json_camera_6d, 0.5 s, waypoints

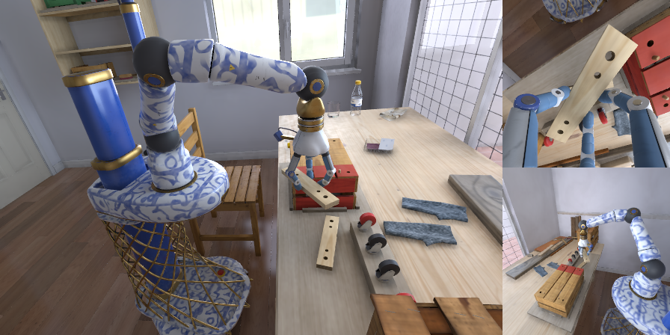R 156 36 693, 10 88 47, 91 -27 32, 43, tips 0 -35 147, 22 16 145, -21 16 145. Base. Camera 1333, -10 -87 -48
{"arm": {"position": [0.156, 0.036, 0.693], "rotation": [-0.409, -0.398, 0.821, 0.907, -0.273, 0.320], "gripper": 0.043, "thumb": [0.000, -0.035, 0.147], "index": [0.022, 0.016, 0.145], "middle": [-0.021, 0.016, 0.145]}, "base": [0.000, 0.000, 0.000]}

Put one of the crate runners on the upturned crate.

{"arm": {"position": [0.221, -0.053, 0.836], "rotation": [-0.855, -0.169, 0.490, 0.509, -0.454, 0.731], "gripper": 0.028, "thumb": [0.000, -0.025, 0.144], "index": [0.019, 0.010, 0.143], "middle": [-0.018, 0.009, 0.143]}, "base": [0.000, 0.000, 0.000]}
